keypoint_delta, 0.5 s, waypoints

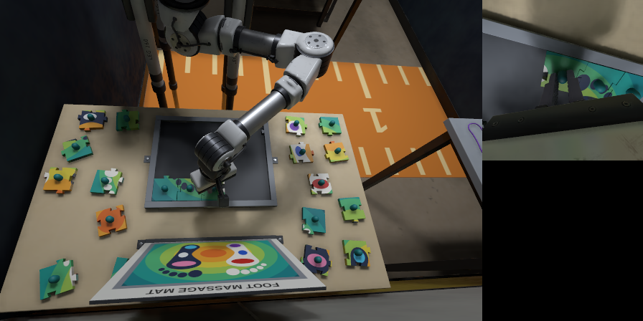R -2 677 236, 0 100 0, -86 0 -51, 17. Base. Camera 711, 11 89 43, 99 -12 0

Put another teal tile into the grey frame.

R500499500516499510483499490 B500500500
